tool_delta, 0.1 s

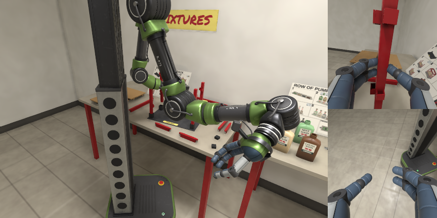R 162 391 421, -70 71 7, 22 11 97, 40, tips 0 -30 146, 12 28 146, -12 28 147. L -4 493 1470, -83 8 55, 55 -2 84, 14, tips 0 16 145, 12 -15 145, -12 -15 145. Base. Camera 1477, 1 44 90, 100 -1 0

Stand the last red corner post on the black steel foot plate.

R500500500t500500500i500500500m500501500 L475500505499503502486t500475488i500520491m500520491 B500500500
